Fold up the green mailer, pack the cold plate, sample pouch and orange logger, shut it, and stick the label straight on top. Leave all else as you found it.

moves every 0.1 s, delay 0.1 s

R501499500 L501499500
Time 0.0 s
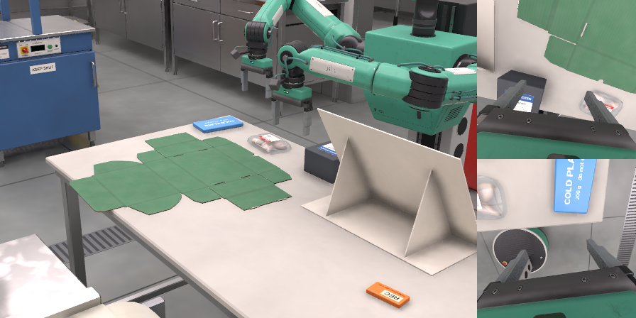C522 R520659800500600499433501574110e555583884 L541654690500600500432501574110e622609646

R501498500 L502498500
R502494500e498497499 L502494500e499496501
R502489500e498491499 L502489500e499491501
R502485500e498486499 L501485500e499486501
R501482500e498483499 L501482500e499483501
R501477500e499482500 L501477500e499480501
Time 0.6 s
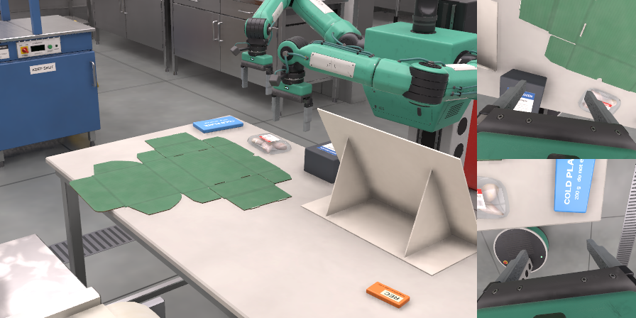C522 R520655800501600499433501574110e555579884 L541650690501600500432501574110e622605646

R501474501e499481500 L502474500e499479501
R502473501e499480500 L502474500e499478501
R502476500e498479499 L502477500e499479501
R501479500e497480499 L501479500e499480501
R501478500e497480499 L501477500e499479501
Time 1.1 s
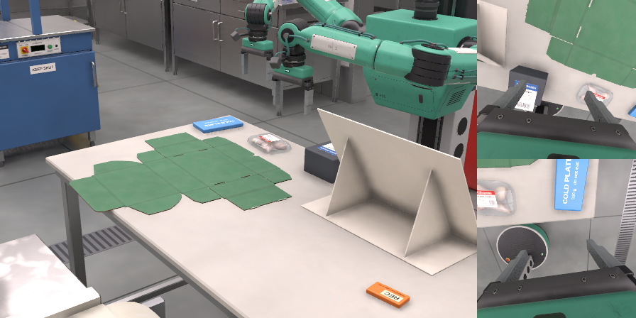C522 R520642800501600499433501574110e555568884 L541637690501600500432501574110e622594646

R501476500e498479499 L501476500e499478501
R502478500e498480499 L502478500e499480501
R502479500e498481499 L502480500e499481501
R501480500e497482499 L501480500e499482501
R501478500e498481499 L501478500e499480501
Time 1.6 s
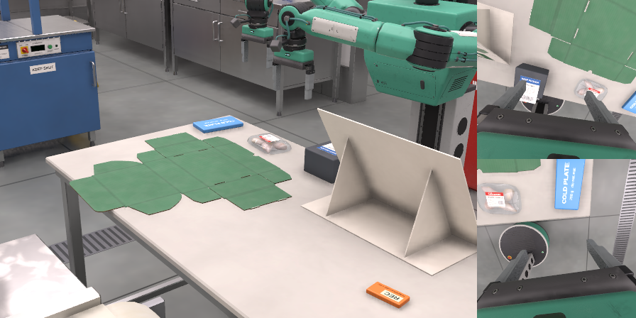C522 R520631800501600499433501574110e555557884 L541626690501600500432501574110e622582646

R502479500e498481499 L502479500e499481501
R502479500e498482499 L502479500e499481501
R502480500e497483500 L502480500e499482501
R501478500e497481500 L501479500e499480501
R501477500e498479499 L501478500e499479501
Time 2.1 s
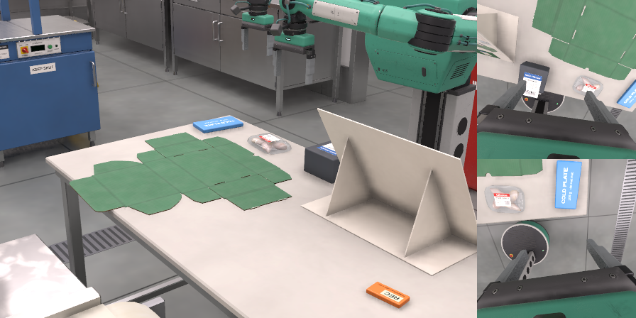C522 R520620800501600499433501574110e555546884 L541615690501600500432501574110e622572646

R501479500e498480499 L502479500e499480501
R502479500e498482499 L502479500e499481501
R502480500e498483500 L502480499e499482501
R502480501e498483500 L502480500e499482501
R502481501e497482499 L502481500e499482501
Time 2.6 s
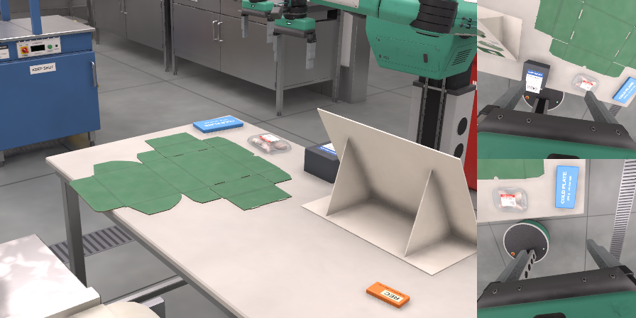C522 R520610800501600499433501574110e555535884 L541605690501600500432501574110e622561646

R502479500e497481499 L501479500e498481501
R502478500e497480499 L502478500e499480501
R501477500e497479499 L502477500e499479501
R501479500e497479499 L502479500e499479501
R502482500e496481499 L502483500e499481501
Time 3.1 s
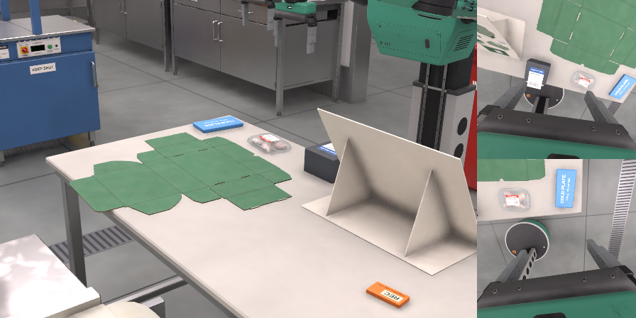C522 R520599800501600499433501574110e555524884 L541594690501600500432501574110e622550646

R502487500e496486499 L502487500e499486501
R502492500e497493499 L501492500
hold
L502498500
hold
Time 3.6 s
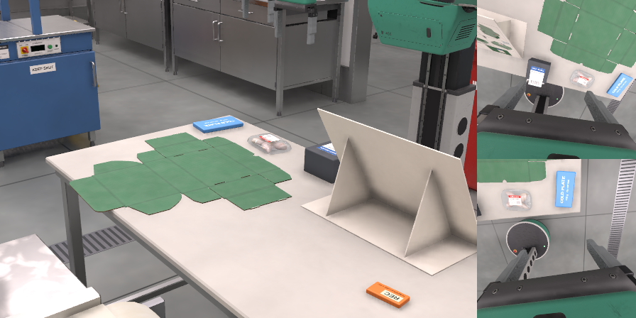C522 R520594800501600499433501574110e555518884 L541589690501600500432501574110e621544646

hold
hold
B501499499
B506494496
B514486490
B522477484
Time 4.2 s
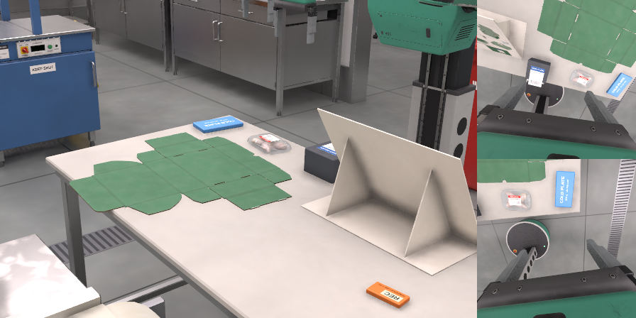C522 R519593800500600499433501575110e554518885 L540588691500600500433500574110e620544646

B530469478
B536462473
B541457469
B544454466
B545453465
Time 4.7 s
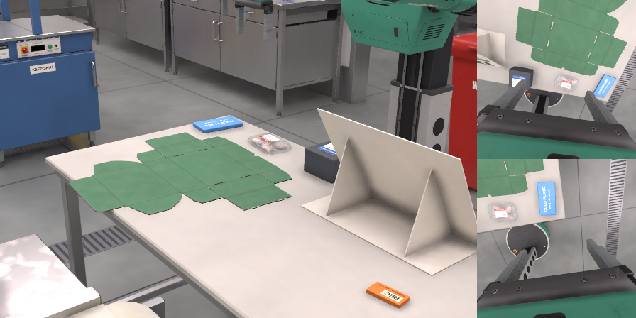C522 R497593815501600499440501580110e540518896 L509589703501600500439501579110e585544652

B545452466
B543455468
B539459470
B533465474
B527472480
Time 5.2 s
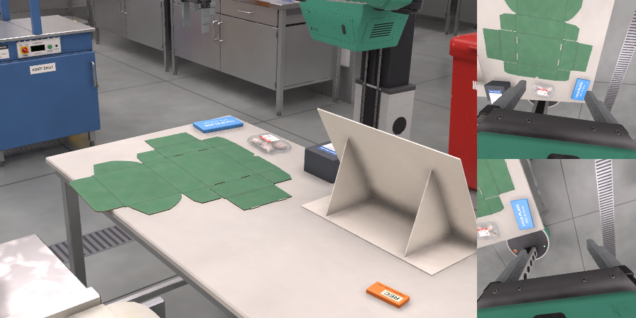C522 R470594838501600499450501587110e523518913 L468589727501600499449501586110e538544666

B519480486
B511489492
hold
hold
hold
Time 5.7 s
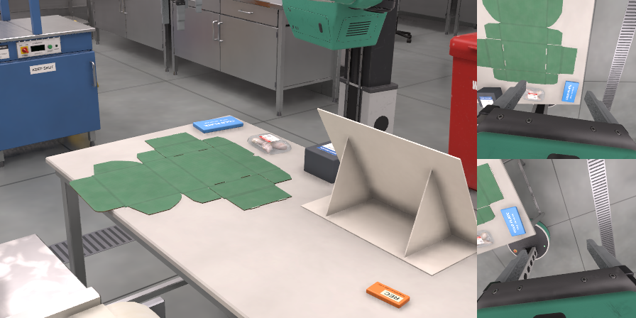C522 R461593848501600499454501589110e517517920 L453588736501600499453501588110e521544672

hold
hold
hold
hold
hold
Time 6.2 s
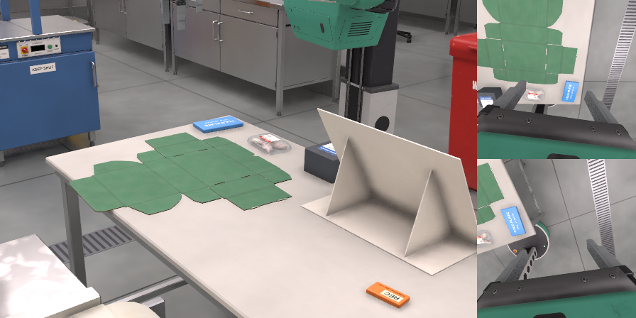C522 R461594848501600499454501589110e517518920 L454589736501600499453501588110e520544673

L503499499
Re495517506
Re492531510
Re490537510
Re490535508
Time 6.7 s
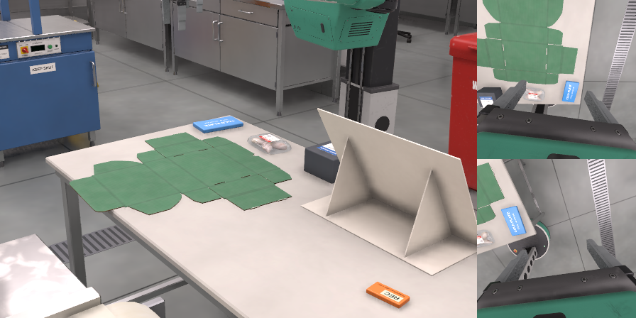C522 R461593847500600499454501589110e516524922 L454589736500600500453501588110e521544672

Re490534506
R502499499e491529504
Re492526503
Re492525502
Re492524501
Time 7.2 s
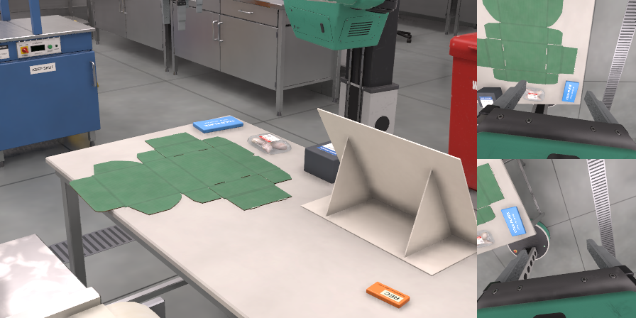C522 R461593848500600499454501589110e513539926 L454589736501600500453501588110e521544672

Re493519500
R502499499e494516500
Re494514499
Re494514499
Re495512499
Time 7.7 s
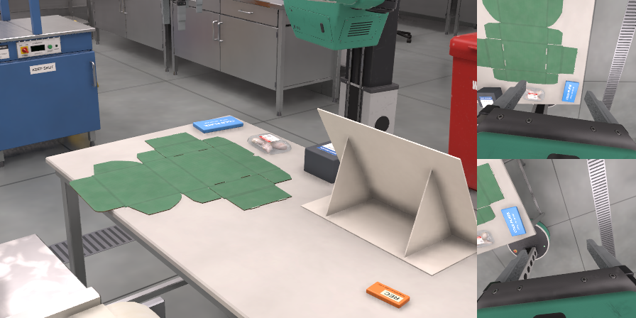C522 R461593848500600499454501589110e510548926 L454589736501600500453501588110e521544672

Re495511499
hold
R499504492500500500460e487510495 L504504494500500500460
R495516475500500500460 L509517478500500500460
R491526459500499500460 L513528464500499500460
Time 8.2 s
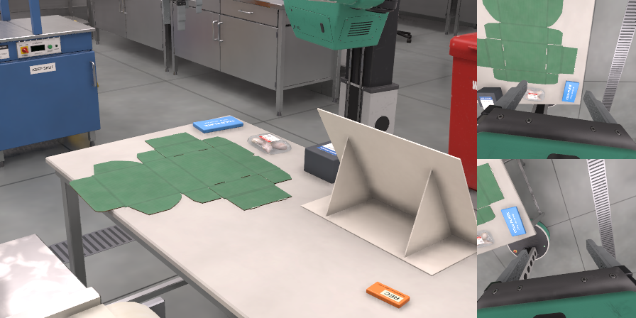C522 R461594847501600499454501589097e508553926 L454589736501600499453501588095e521544672

R489530452500499500460 L514534458500499500460
R489530452500499501460 L514534459500499500460
R490530454500499501460e457524466 L515533462500499500460e521518473
R490530456500499501476 L516532463500499500476e524514474
R489529456 L516531462
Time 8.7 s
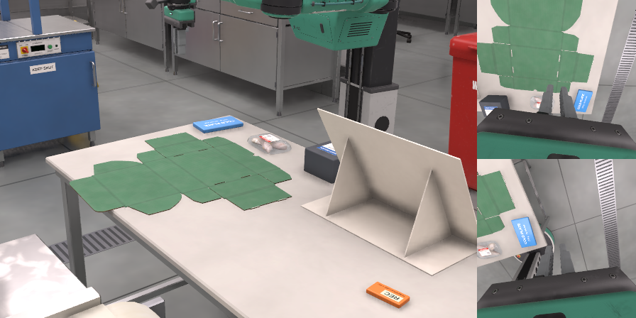C522 R454610823501600500453501588002e484566911 L460606715501600500452501588003e531554656

R489531454500499500500 L516532460500499500500
R489530453e470523458 L514533460
R490530453500499501500 L515534460500499500500
R489530454 L515533461500499501500
R489531455499499501500 L515532462500499501500
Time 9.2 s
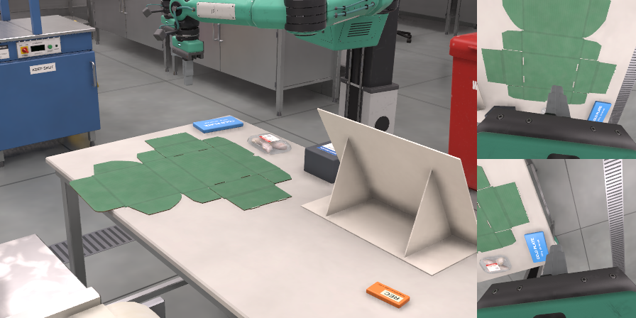C522 R447626799501600500451500587000e467579890 L468624695501600500451501587000e545562644

R489530455 L515532461500499500500
R489530455500499501500 L515533460500499500500
R488530455500498501500 L515533461500498500500e520511490
R488530454 L514533461
R488530455 L514532461
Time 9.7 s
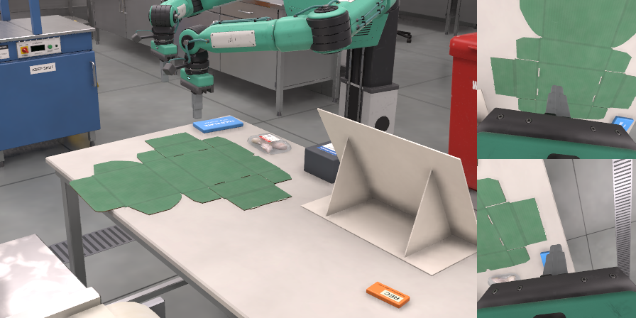C522 R441643775500600500450500586000e459590866 L475643674500600500449500586000e558570636

R489530455 L515533461500499500500
R488530455499499501500 L515532461
R488531455500498501500 L514533462500499501500
R487530455 L514533462500499501500e511513498
R487530455 L514532461e509511499
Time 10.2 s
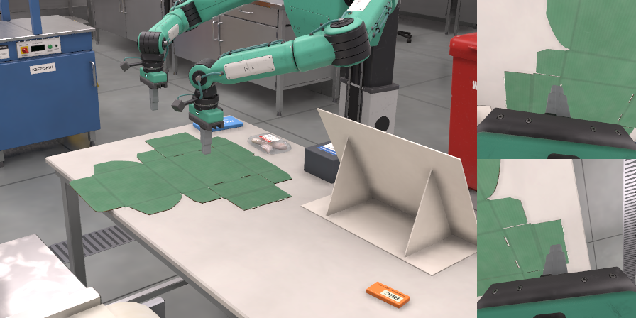C522 R434660751500600501448500586000e456599841 L482660653500600500447500585000e569578632

R487530456499499501500 L514532462500499500500e508511500
R490525463 L512528468
R494513481 L507514482499499501500
R497502496
L501497503
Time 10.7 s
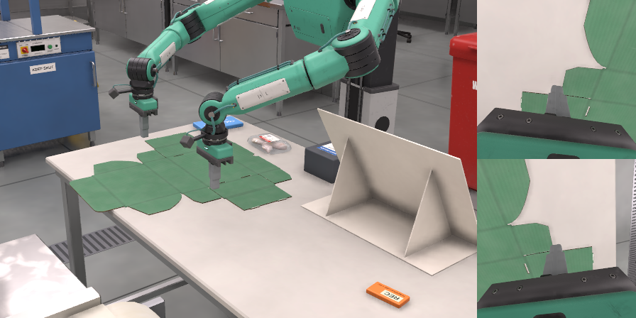C522 R428674730500600501447499585000e460603817 L488676635500600501446499584000e573582631

hold
R500499502
hold
L500499501e492494501
Le487486501
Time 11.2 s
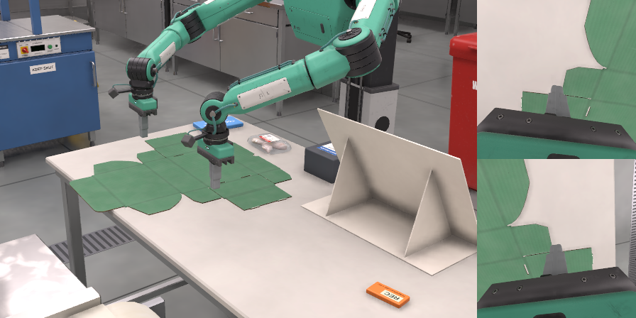C522 R428674731500600500447500585000e460603818 L488675635499600500446500584000e574582631

L500498502e485479501
Le483478502
Le482479503
Le482479504
Le482480505
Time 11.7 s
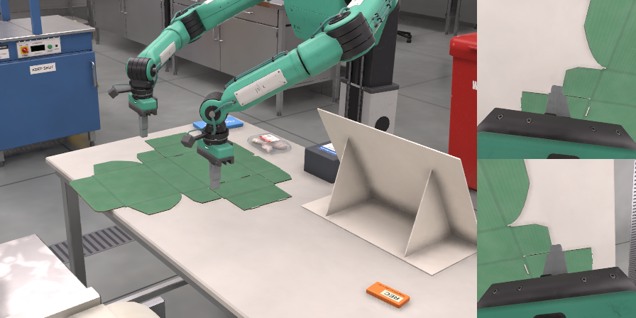C522 R428674731500600500447500585000e460603817 L488675635499600500446500584000e568572631

L501498501500500499500e483482506
Le488489505
hold
hold
hold
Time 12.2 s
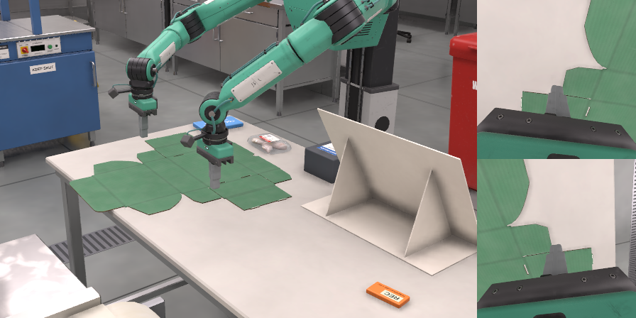C522 R428674731500600500447500585000e460603818 L488675635500600500446500584000e562563633

R499509501500499500500 L497508509e497516503
R498519502 L492516516500501500500e489523507
R497524503500499499500 L489521520
R497522503 L489519518
R499516501500499500500 L494515513
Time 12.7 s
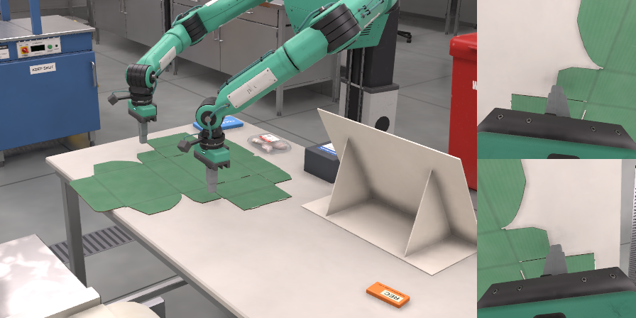C522 R427680731500600500446500584000e461605816 L485681640500600500446500584000e559570635

R502508499 L498510505
R503504499 L501508501
R503504498 L501508500
R504503495 L501508501
R505500492
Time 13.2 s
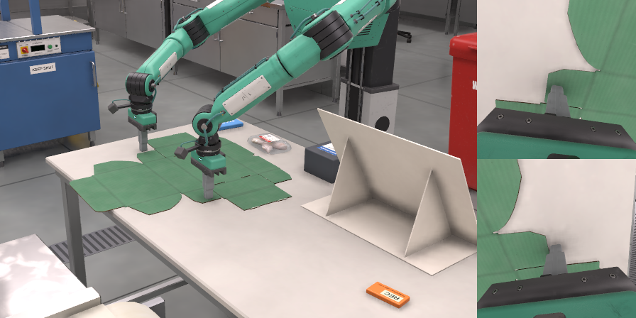C522 R427686731500600500445500584000e463607813 L483686643500600500447500584000e556574637

R504492493
R503484495499500500500
R505477493
R507474490
R511471484
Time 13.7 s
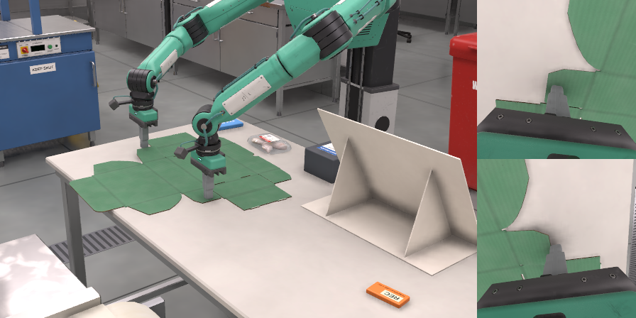C522 R428681729500600501446499584000e462605813 L483686643500600500446500584000e556574638

R515472478
R519478471495500497500
R522487466491500494500
R523497465489500493500e510511486
R523503466488499492500
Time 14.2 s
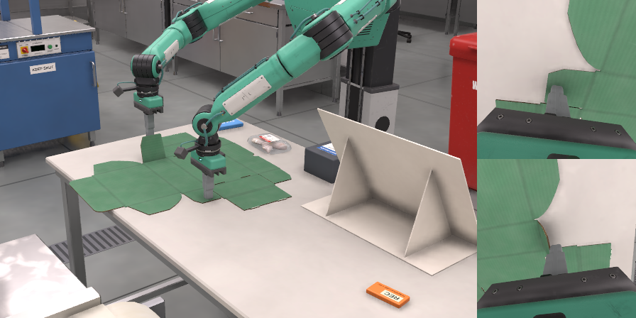C522 R436669717504600495446506584000e462602808 L483686643500600500446500584000e556574638

R522512469488500492500
R520517472488500492500 L502506500
R515520479490500494500 L503498498
R510519485492500496500 L505490494
R507519491 L512492484
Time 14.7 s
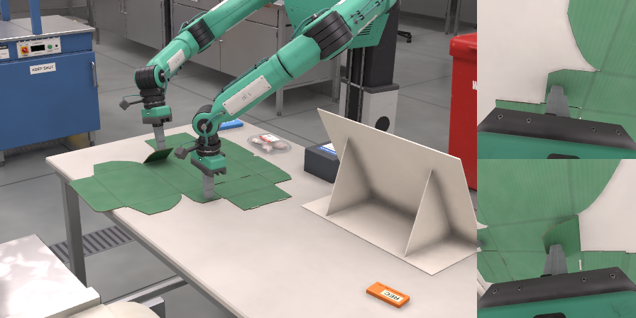C522 R446676702517595475448530580000e468609802 L483686643500600500447500585000e556574637

R507518494498500499500 L517499477e512500494
R505512497 L513505484
R502507499 L504505496
R500505501 L498505504
R500506502 L497504505
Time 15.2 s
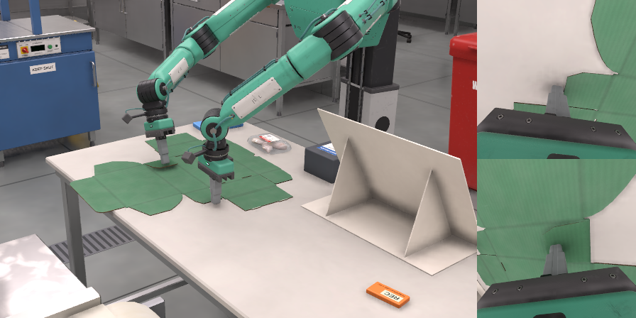C522 R448683698519594471449534579000e472612799 L488686635500600500447500585000e561573635

L496503507
L495501510
L495494510
L495484509
L494475511501501501500
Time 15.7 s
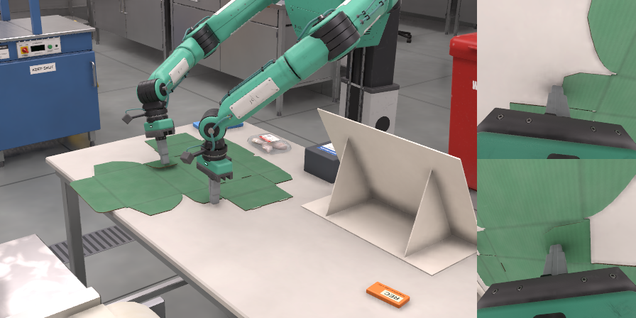C522 R448683698518594471449534579000e472612799 L487686637501600499446501584000e560573636

L493472513e499484498
L489471520
L484472526
L479479534505500504500
L477490538510500506500
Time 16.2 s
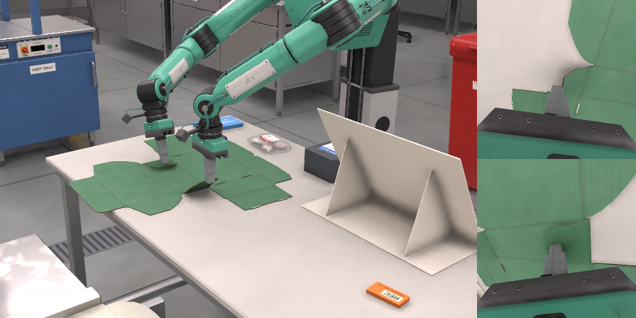C522 R448683698518594471449534579000e472613799 L483672642500600499447501585000e559565635

L478500537513501508500e494511504
L478505536513501509500e493517505
L480513533513500509500e494525506
L482520530512500508500
L486527523509500506500
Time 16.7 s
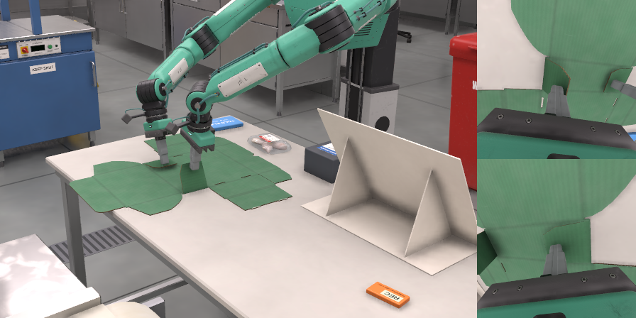C522 R448683698518594471449534579000e472613799 L472673661488597520449477583000e557571637

L490530518506500504500
L495522510
L498510504
L500505501
L500507501
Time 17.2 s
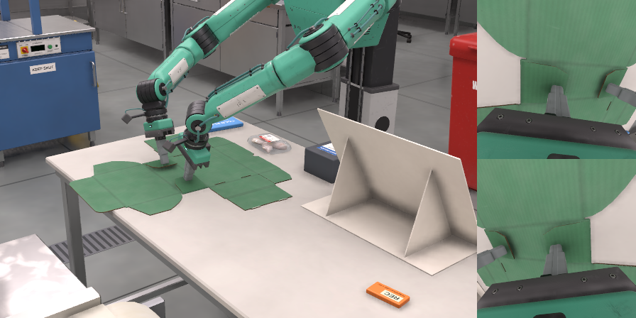C522 R448683698518594471449534579000e472612799 L467684669482594529450466580000e555582640

hold
R502502502501500500500 L501503500499500499500
R497484508504500502500 L505485494496500497500
R491465517508500504500 L511465485492500495500e501466491
R483455528511500507500 L518455474489500493500e505457489
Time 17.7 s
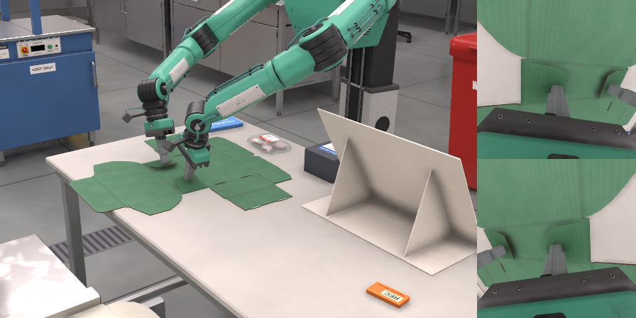C522 R447682699517595473449532580000e471612800 L468683668484595527450468580000e555580640

R480460538513500508500 L525460467487500492500e509462490
R480472545512500508500 L532472465488500492500e514473490
R483484549510500506500 L537484465489500493500e517479490
R490497553507500504500 L544498470493500495500e525487488
R498507556504500502500 L549506477496500497500e534496486
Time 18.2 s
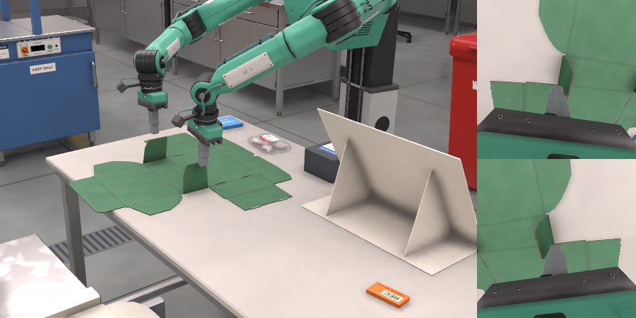C522 R438665718505600492446509584000e460601812 L481666651495600507447491584000e562562633

R502512558502500501500 L553510480e542509485
R502511557502500501500e499507549 L553511480498500499500e544511487
R503511557502500501500e501506548 L552512480498500499500
R502511556502500501500e503503546 L551512481498500499500
R501512556502500501500 L551511480498500498500e544508494
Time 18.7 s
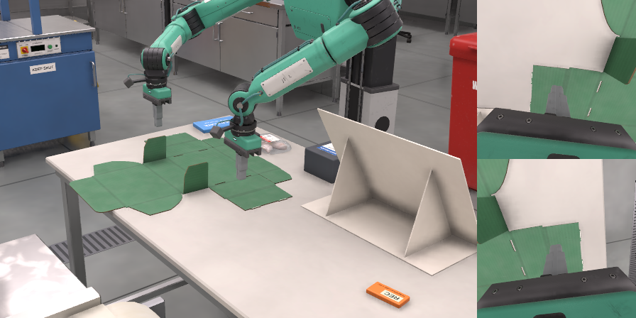C522 R438670747501600497446503584000e459604839 L508671639498600502447497585000e584563626

R502512552502500500500 L548511482498500498500e542510496
R502507533 L531507489
R501502513 L511502496
hold
hold
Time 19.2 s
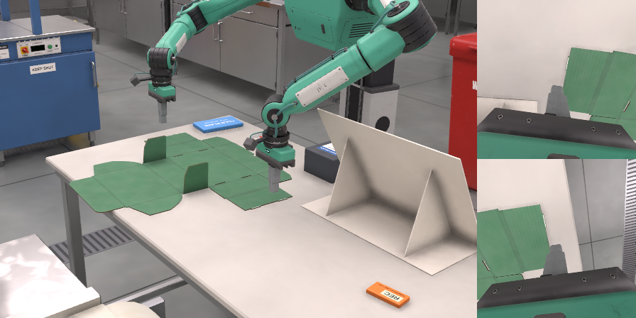C522 R439674768500600499446501584000e461604857 L526676631500600500447500585000e601566623

hold
hold
R502498502 L502497502
R502498502 L501497502
hold
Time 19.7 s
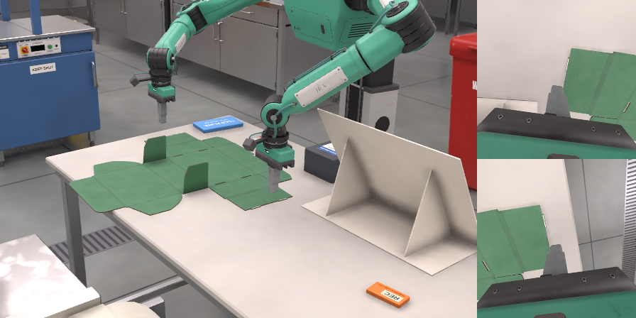C522 R439674767501600500446500584000e461604857 L526676631500600500447500585000e601565623

hold
hold
R500508501 L497507510
R500517500500499501500 L493515518500499500500
R500522500 L490518521
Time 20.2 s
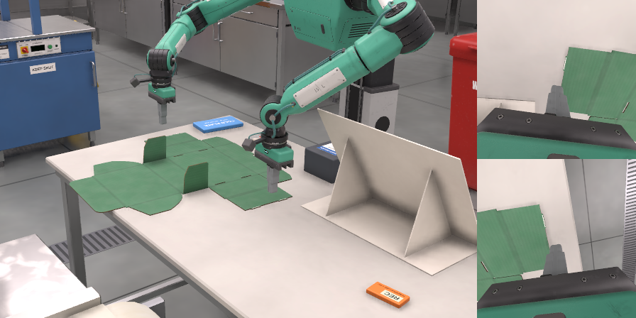C522 R439677768500600500446500584000e461604857 L525678634500600500447500585000e600566624

R500520500 L490517519500499500500
R501514500 L494514512
R502509499 L499511505
R502505498 L501509501
R503504497 L502508501
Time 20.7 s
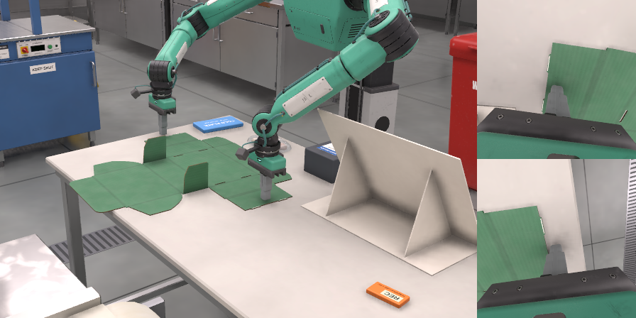C522 R439685767500600500445500584000e463607855 L522686640500600500446500584000e592571625

R505503495 L501505501
R506500493
R504492494
R503484495
R504479494
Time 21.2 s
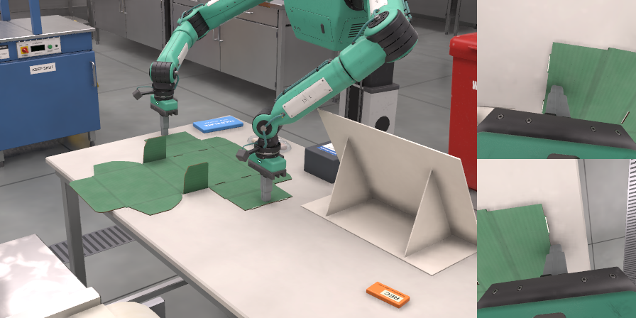C522 R441684765499600501445499584000e463608853 L522686640500600500446500584000e592572625

R505477492499500499500
R508475488496500497500
R512473482493500495500
R517476476489500493500
R520483471486499491500
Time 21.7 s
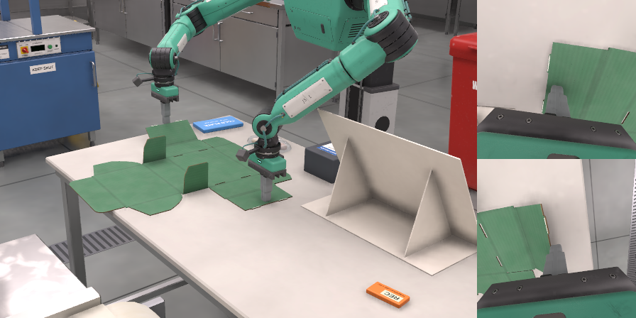C522 R443672760504600495446506584000e461604853 L522686640500600499446501584000e591572625

R522494469486499491500
R520504472489500493500
R512516484494500496500
R503527497499500499500
R498532504503500502500
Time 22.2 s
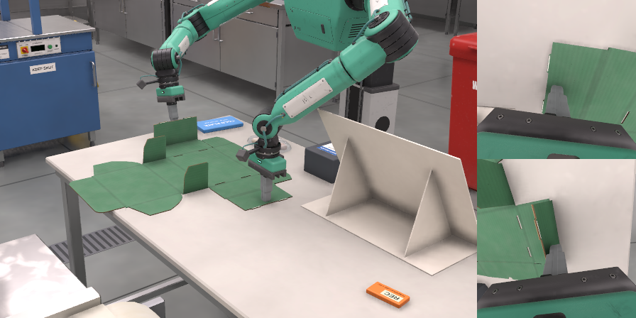C522 R451673748515596478447526581000e463609851 L522686640500600500446500584000e592572625

R498531506506500504500
R500523503506500504500
R501512499505500504500
R504505493
R507500489
